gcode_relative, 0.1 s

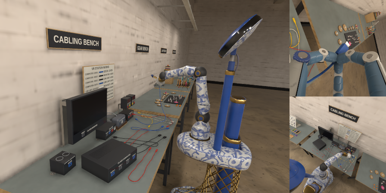R 507 -334 395, 35 -82 -46, -71 -55 45, 0, tips 0 -9 133, 4 3 131, -8 6 133. Base. Camera 106 1380 702, 29 -93 -24, -95 -31 6

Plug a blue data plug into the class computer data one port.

G91 G1 X-0.9 Y-0.9 Z23.0 A-1.7 B-0.8 C1.3 S9.6
